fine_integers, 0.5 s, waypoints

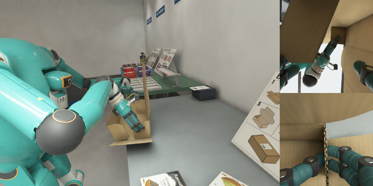R 468 -135 861, 51 -4 -86, -7 -100 1, 0, tips 0 -7 144, 12 7 146, -12 7 146. L 437 149 904, -7 -98 -21, 100 -7 1, 80, tips 0 49 145, 12 -49 147, -12 -48 147. Base. Camera 402 -735 1197, 12 95 -29, 98 -16 -9
46779,-13499,86136,29994,-1014,8315,0,0,-711,14410,1152,682,14580,-1152,687,14588,43691,14935,90374,14254,13156,-11403,7989,0,4879,14541,1152,-4888,14656,-1151,-4752,14657,0,0,0

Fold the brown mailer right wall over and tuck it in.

46856,-13504,85561,30145,-920,7972,0,0,1344,13214,1152,-930,13875,-1151,-1226,13536,44985,14719,90171,14272,13158,-11365,7945,0,4890,14536,1152,-4624,14649,-1152,-4751,14655,15,-51,3
